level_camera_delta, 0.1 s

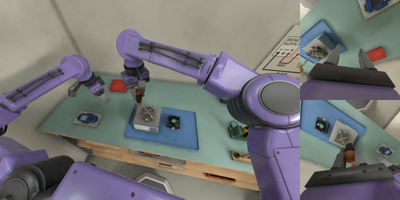R -53 352 327, 1 100 -1, -87 0 -49, 29. L -246 435 390, 16 98 13, -63 0 77, 56. Base. Head 16 50. Camera 647, 0 77 64, 100 0 0

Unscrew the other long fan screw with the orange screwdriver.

R499501501500415501490 L500500500 B500500500
